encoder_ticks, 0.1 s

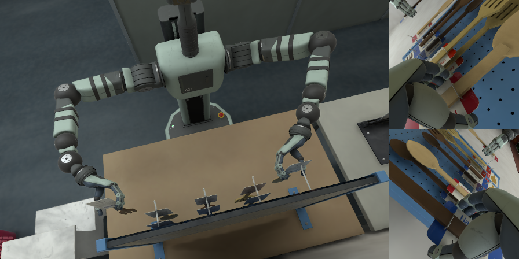R joints 160 79 30 96 9 -30 -165, 579 -367 308, 99 5 -14, -4 100 1, 45, tips 12 7 104, 17 68 105, 3 62 104, -10 65 102. L joints 138 62 50 108 4 -3 -154, 609 197 313, 99 -4 -16, 5 100 1, 45, tips 12 -11 104, 18 -71 105, 3 -64 104, -11 -66 101. Torso joints 620. Base. Camera 722 -81 1044, -42 3 -91, 22 97 -7
3870,2951,2386,3145,2147,1704,165,45,12,7,104,17,68,105,3,62,104,-10,65,102,3622,2748,2619,3277,2097,2010,297,45,12,-11,104,18,-71,105,3,-64,104,-11,-66,101,620,0,0,2048

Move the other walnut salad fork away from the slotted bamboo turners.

3870,2951,2386,3145,2148,1704,165,30,12,21,103,17,60,104,4,60,105,-10,62,101,3611,2739,2618,3262,2086,2006,295,29,11,-24,103,18,-63,105,4,-62,104,-11,-63,101,621,0,0,2048
